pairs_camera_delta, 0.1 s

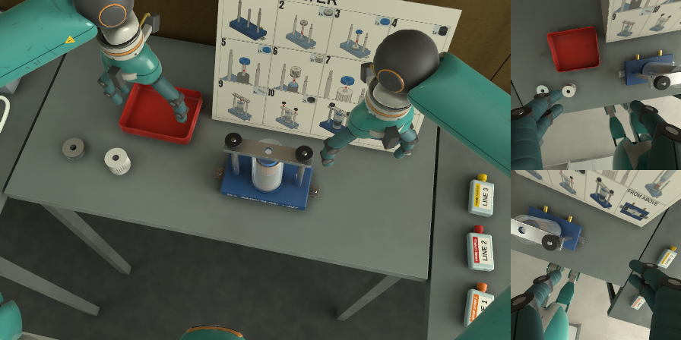R 173 -28 770, 0 41 91, 98 -20 9, 98, tips 0 -59 146, 12 56 147, -12 56 147. L -175 -110 799, 4 42 91, 91 36 -20, 98, tips 0 59 146, 12 -56 147, -12 -56 147. Base. Camera 905, 0 -41 -91

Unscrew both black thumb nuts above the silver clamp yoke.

R: position x=-6 y=-1 z=+2 rotation rx=-0.1 ry=+0.6 rz=+1.4 grip=-16 thumb thumb_x=+0 thumb_y=+6 thumb_z=+0 index index_x=+0 index_y=-11 index_z=+0 middle middle_x=+0 middle_y=-11 middle_z=+0 | L: position x=+9 y=+3 z=+1 rotation rx=+0.0 ry=+4.5 rz=+6.2 grip=-14 thumb thumb_x=+0 thumb_y=-5 thumb_z=+0 index index_x=+0 index_y=+11 index_z=+0 middle middle_x=+0 middle_y=+11 middle_z=+0 | base forward=+0 left=+0 turn_left=+0.0
